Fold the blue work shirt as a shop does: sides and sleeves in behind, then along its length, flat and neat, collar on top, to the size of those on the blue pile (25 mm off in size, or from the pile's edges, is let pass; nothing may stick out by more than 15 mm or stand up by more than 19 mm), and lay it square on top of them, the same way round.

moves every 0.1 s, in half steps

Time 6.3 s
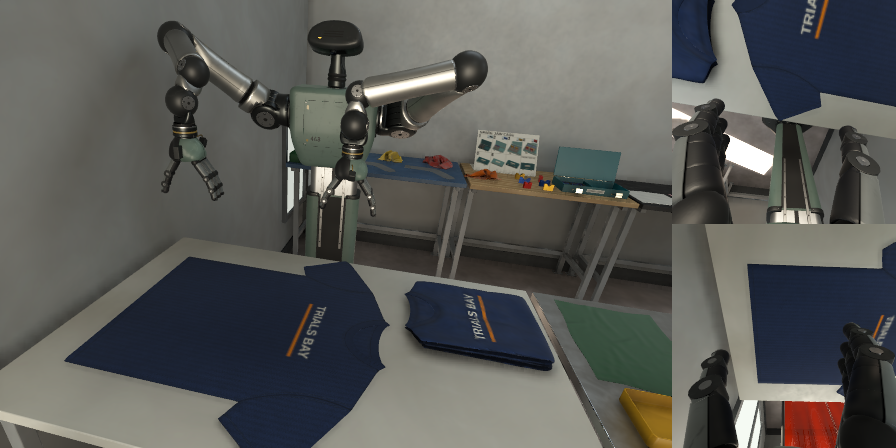C523 R407582484499600500600501491126t500425645i523574647m500574647r477574647e382487552 L517591494500600501400500509126t500576645i523426647m500426647r477426647e588495501

R502498501 L502498501
B504503500
B513510500
B525519500
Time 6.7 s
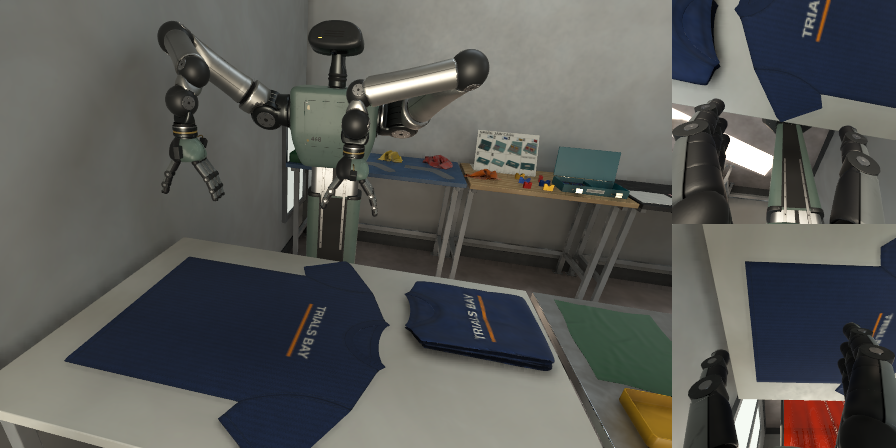C523 R409582481500600499600500491126t500425645i523574647m500574647r477574647e383487549 L519591492501600500400501509126t500576645i523426647m500426647r477426647e589495499

R509500494 L509504494 B535527500
B542532500
B545534500
B544534500
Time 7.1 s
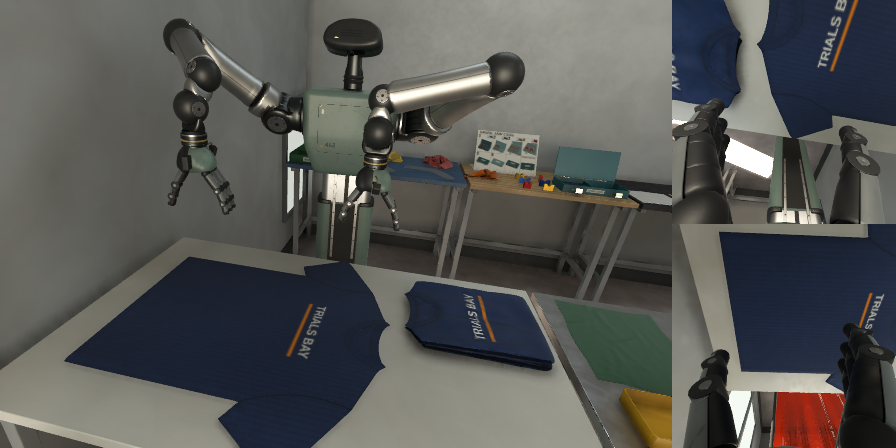C523 R423583459499600500600501491126t500425645i523574647m500574647r477574647e395487531 L533592470500600501400500509126t500576645i523426647m500426647r477426647e601495481

B539530500
B528522500
B518513500
hold
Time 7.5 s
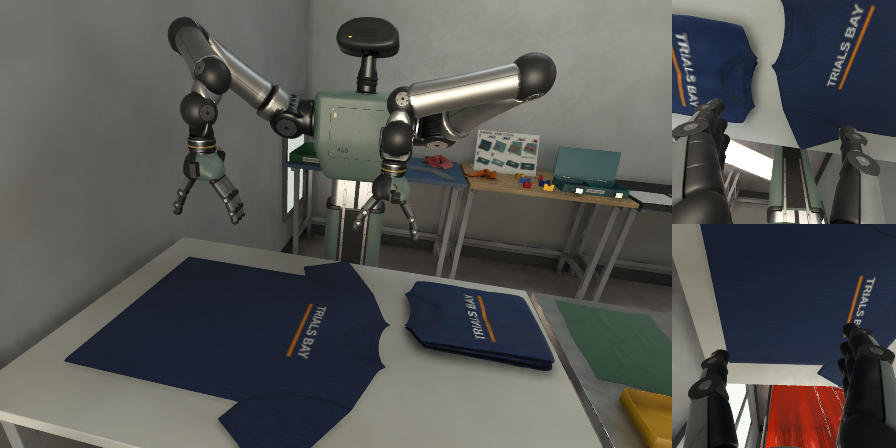C523 R430582448499600500600501491126t500425645i523574647m500574647r477574647e403487518 L541592458500600501400500509126t500576645i523426647m500426647r477426647e610495466

hold
hold
hold
hold
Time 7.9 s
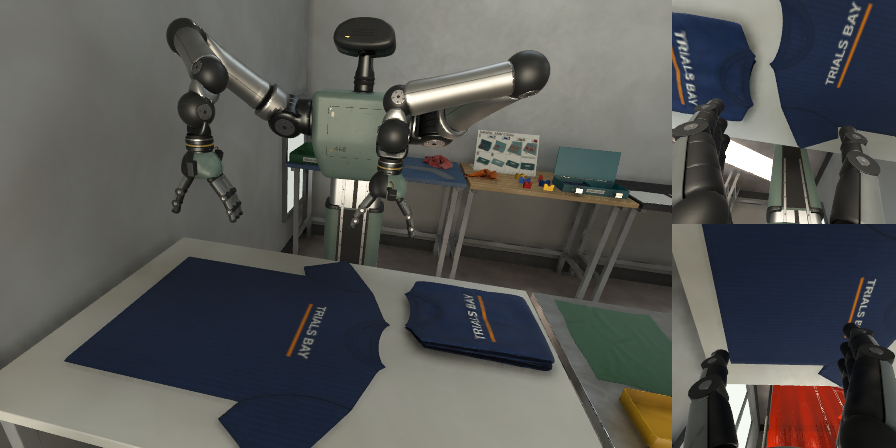C523 R429582450499600499600500491126t500425645i523574647m500574647r477574647e403487517 L539591460500600500400500509126t500576645i523426647m500426647r477426647e609495466

hold
hold
hold
hold
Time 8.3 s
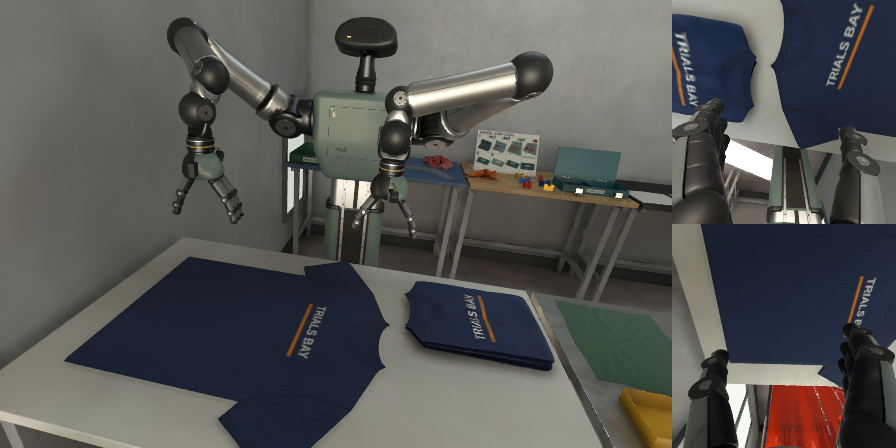C523 R429582449499600500600501491126t500425645i523574647m500574647r477574647e404487517 L540592459500600501400500509126t500576645i523426647m500426647r477426647e610495466

hold
hold
R500498500
R497496503
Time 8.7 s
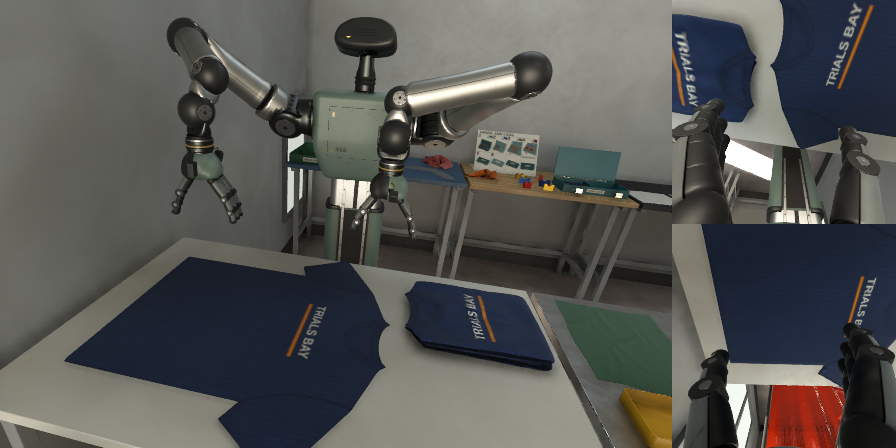C523 R429582449499600500600501491126t500425645i523574647m500574647r477574647e404487517 L539592459500600501400500509126t500576645i523426647m500426647r477426647e609495466

R489494505498502501500
R481492507
R475490509498502499500
R472488510498502499500e493498521
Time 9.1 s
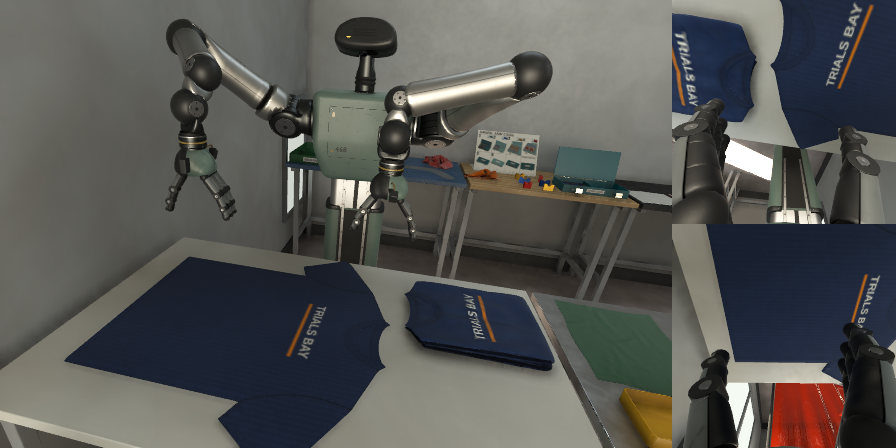C523 R424581450500600498599500490126t500425645i523574647m500574647r477574647e402487520 L539591459500600501400500509126t500576645i523426647m500426647r477426647e609495466

R466488511498504499500e494496522
R462486512496504499500e490498525
R459488515496504499500e486502531
R453488519497504497500e484506533
